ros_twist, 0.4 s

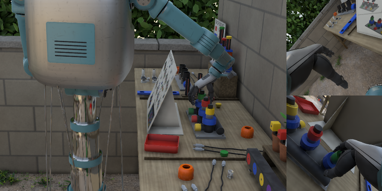R 266 -495 75, 0 -1 -100, -26 97 -1, 68, tips 15 5 124, 21 88 126, 4 88 125. L 282 -35 94, 0 0 -100, -100 0 0, 96, tips 15 12 123, 21 -106 124, 4 -106 125. Base. Camera -1522 -420 670, 95 11 -31, 12 -99 2

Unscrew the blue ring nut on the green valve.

right_twist: {linear: {x: 0.000, y: 0.000, z: -0.002}, angular: {x: 0.00, y: 0.01, z: -2.06}}
right_gripper: {position: 0.059}
right_thumb: {thumb_x: 0.000, thumb_y: 0.013, thumb_z: 0.000}
right_index: {index_x: 0.000, index_y: -0.009, index_z: 0.000}
right_middle: {middle_x: 0.000, middle_y: -0.012, middle_z: -0.001}
left_twist: {linear: {x: 0.000, y: 0.000, z: 0.000}, angular: {x: 0.00, y: 0.00, z: 0.00}}
left_gripper: {position: 0.096}
left_thumb: {thumb_x: 0.000, thumb_y: 0.000, thumb_z: 0.000}
left_index: {index_x: 0.000, index_y: 0.000, index_z: 0.000}
left_middle: {middle_x: 0.000, middle_y: 0.000, middle_z: 0.000}
cmd_vel: {linear: {x: 0.000, y: 0.000}, angular: {z: 0.000}}
